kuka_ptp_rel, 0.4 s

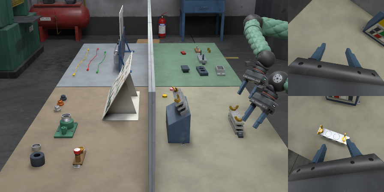R joints 102 10 -100 104 -116 61 68, 734 274 1034, 49 37 -79, 60 -80 0, 65. L joints 85 79 -81 112 -123 75 62, 770 596 1037, 55 28 -79, 44 -90 -1, 65. Torso joints 630. Camera 1112 2035 1730, 7 -92 -38, -100 -7 -1

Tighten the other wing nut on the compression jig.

R: PTP_REL {A1 0.02, A2 0.08, A3 0.05, A4 0.18, A5 -0.01, A6 -0.08, A7 -0.19}
